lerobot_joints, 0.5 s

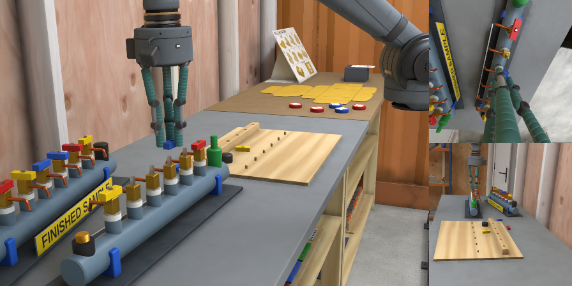R joints -21 -6 42 61 -28 93 32, 610 257 166, -1 -1 -100, -55 -83 1, 22. Torso joints 732. Base. Camera 176 1028 397, 39 -88 -27, -92 -40 -2
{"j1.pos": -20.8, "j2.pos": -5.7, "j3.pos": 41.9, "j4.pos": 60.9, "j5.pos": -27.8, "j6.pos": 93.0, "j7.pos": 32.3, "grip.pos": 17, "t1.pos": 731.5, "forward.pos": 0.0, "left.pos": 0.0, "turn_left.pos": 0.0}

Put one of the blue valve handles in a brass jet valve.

{"j1.pos": -21.4, "j2.pos": -5.9, "j3.pos": 43.7, "j4.pos": 58.4, "j5.pos": -27.8, "j6.pos": 93.5, "j7.pos": 31.7, "grip.pos": 0, "t1.pos": 731.5, "forward.pos": 0.0, "left.pos": 0.0, "turn_left.pos": 0.0}
